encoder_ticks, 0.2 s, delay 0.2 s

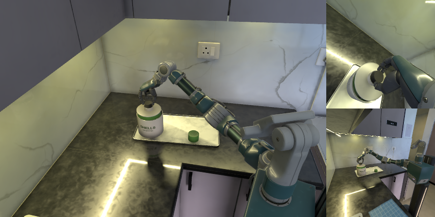R joints 85 41 -35 48 59 -87 -18, 699 -406 194, 0 -1 -100, 98 21 -1, 34, tips 16 22 124, 23 71 125, 7 71 125, -10 42 56, -22 42 51. Torso joints 603. Base. Camera 111 495 884, 40 -72 -56, -88 -47 -3
3012,2519,1646,2590,2722,1061,1845,34,16,22,124,23,71,125,7,71,125,-10,42,56,-22,42,51,603,0,0,2048

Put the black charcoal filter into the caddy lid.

2996,2523,1649,2601,2724,1068,1848,19,16,33,122,23,66,124,6,67,124,-11,42,57,-22,42,51,603,0,0,2048
